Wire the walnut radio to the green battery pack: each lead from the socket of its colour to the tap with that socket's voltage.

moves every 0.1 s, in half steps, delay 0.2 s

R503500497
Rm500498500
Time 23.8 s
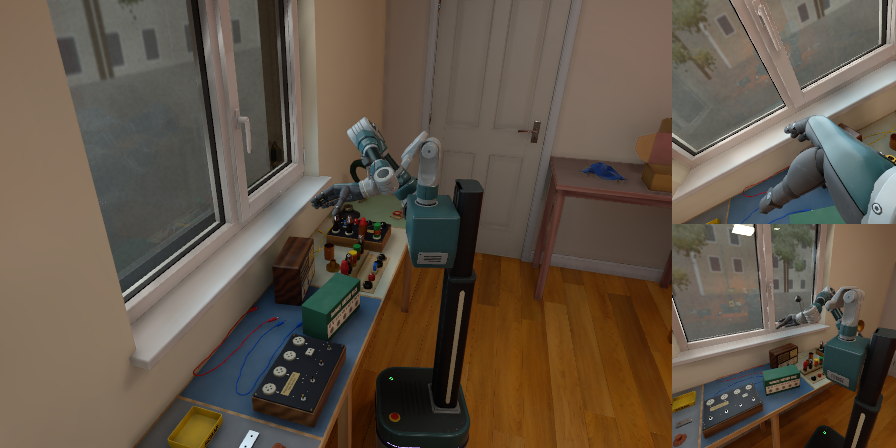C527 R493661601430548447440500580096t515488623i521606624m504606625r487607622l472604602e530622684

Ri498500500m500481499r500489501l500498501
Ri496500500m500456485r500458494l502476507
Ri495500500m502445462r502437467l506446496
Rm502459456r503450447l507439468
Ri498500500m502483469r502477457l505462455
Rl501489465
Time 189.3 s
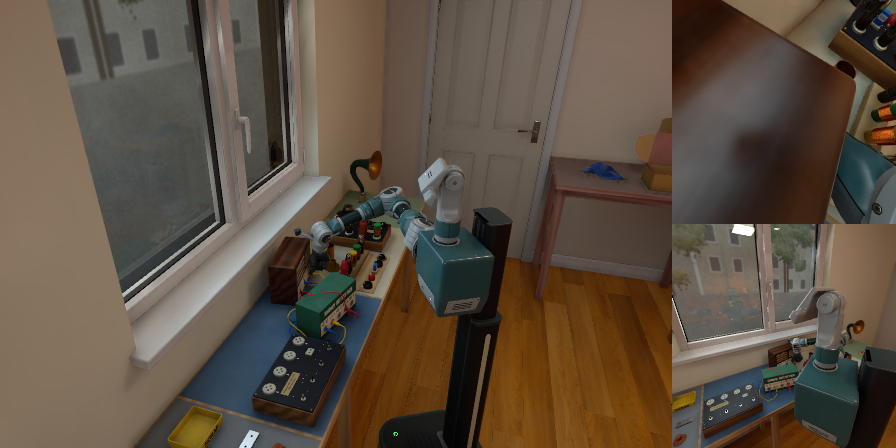C527 R476765662472589465518541590000t516534607i519553609m506545563r490543556l478542551e562691681

hold
hold
hold
Rt501512494i504484487
R504498500t500504498i501494496
Rt500499500i500501500
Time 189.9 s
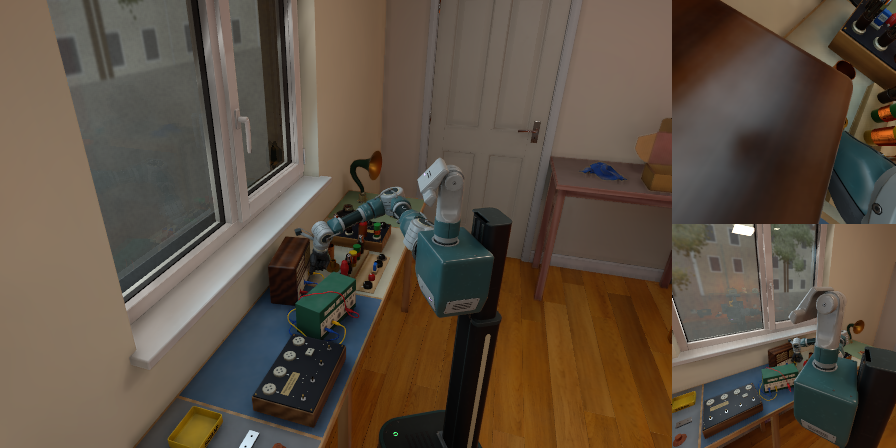C527 R476765662472589465518541590000t517534607i519553609m506545563r490543556l478542551e562691681

Rt500499500
R502500500t500498500i500502500
Rt500497500i500502500
Rt499495500i499507499m500500502r500499501l500499501
Rt500491500i499510499m500499506r500500503
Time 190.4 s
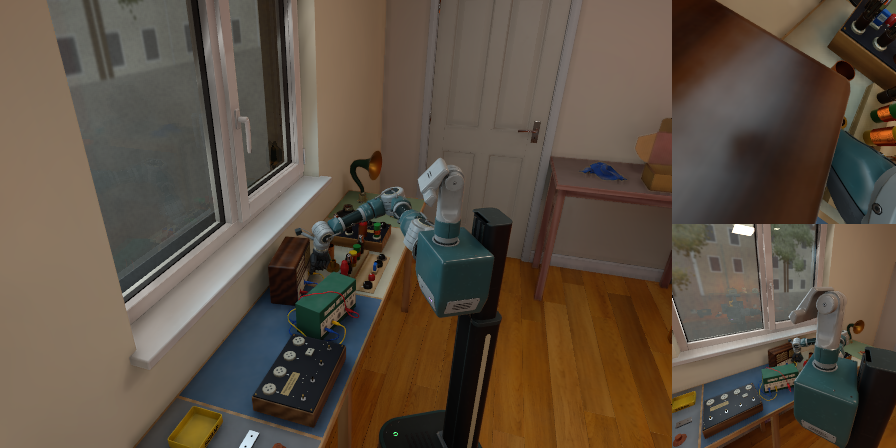C527 R476766662472589465518541590004t517531607i519555609m506545563r490543556l478542551e563691681

Rt500494500m500498507r500498506l501498505
Rt500499499m500499507r500499503l501499503
Rt501504499m500500506r500497504l501499506
Rr500498504
R506494499l500499504
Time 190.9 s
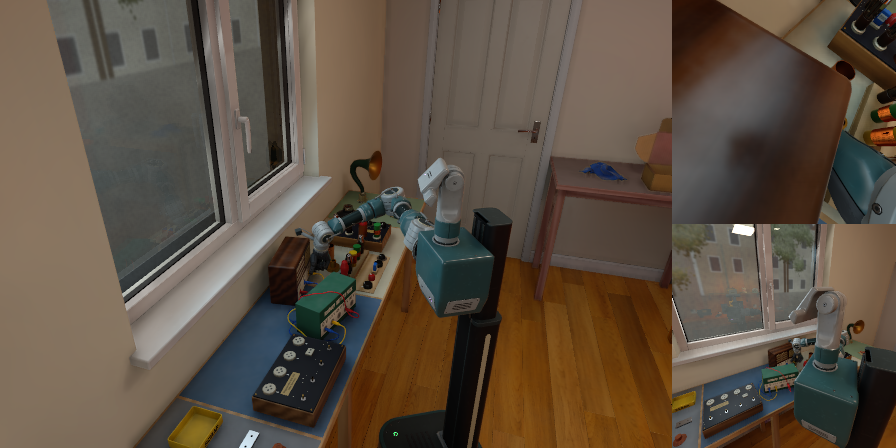C527 R476766663472589465518541590014t517526607i518565608m506543572r490541561l479540555e563691681

R512478505t500502500
R521456510r500501501
R529426513r500501501
R537404513e552524501
R544394502e550526500
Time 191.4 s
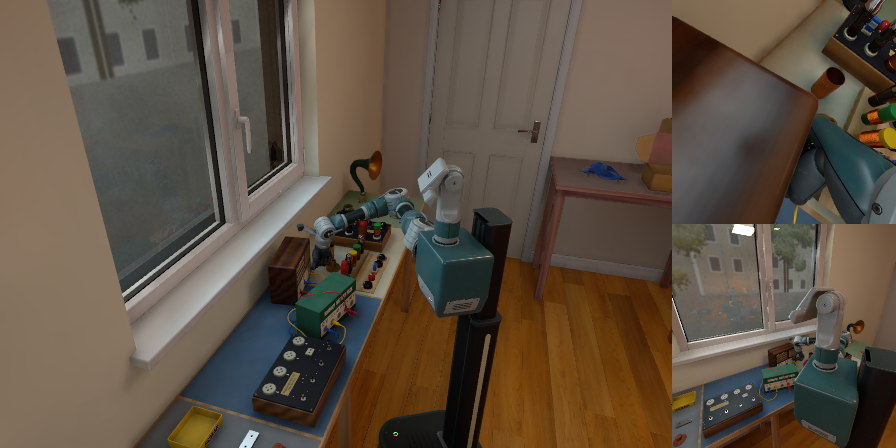C527 R480757665472589465518540590011t518529606i518565608m506543574r490540565l478539559e569693682

R547396492e540520498
R541416490e526514498
R531442491e518514498
R518470494e508506499
hold
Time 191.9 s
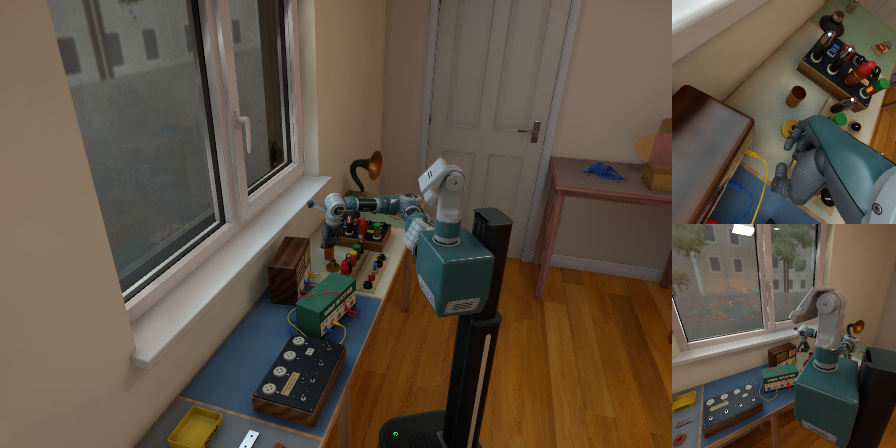C527 R490734665472589465518540590010t518529606i518565608m506543574r490540566l478539559e578698681

hold
hold
hold
hold
hold
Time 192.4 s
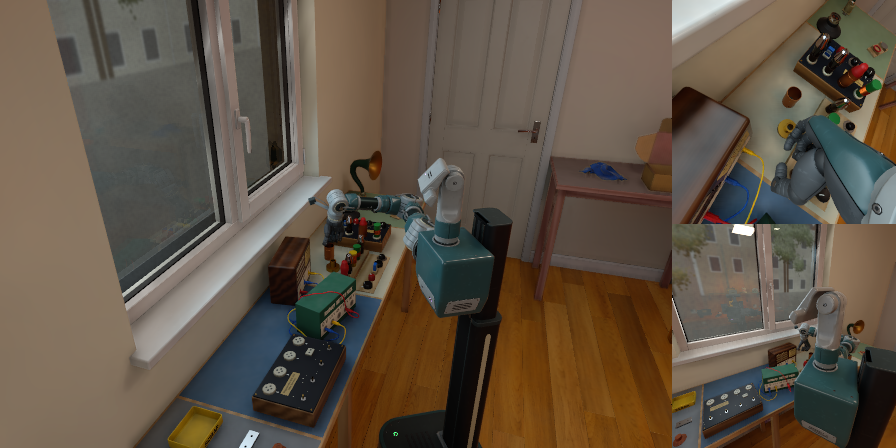C527 R491733664472589465518540590010t518529606i518565608m506543574r490540566l478539559e578698681

hold
hold
hold
hold
hold
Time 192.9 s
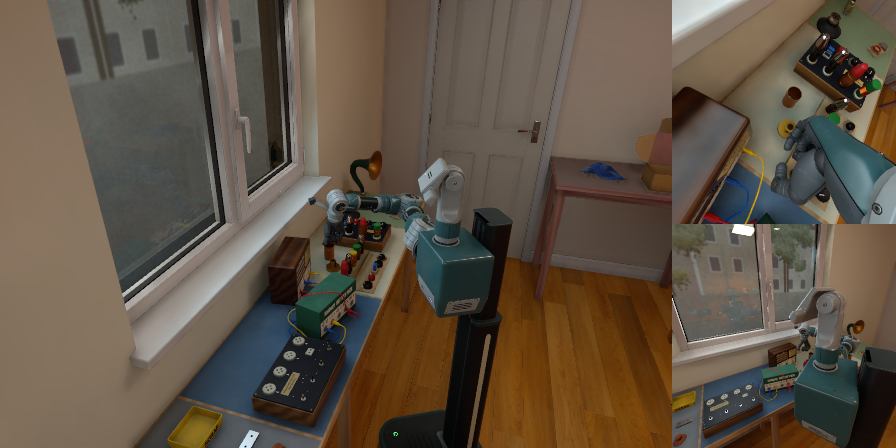C527 R491733664472589465518540590010t518529606i518565608m506543574r490540566l478539559e578698681

done
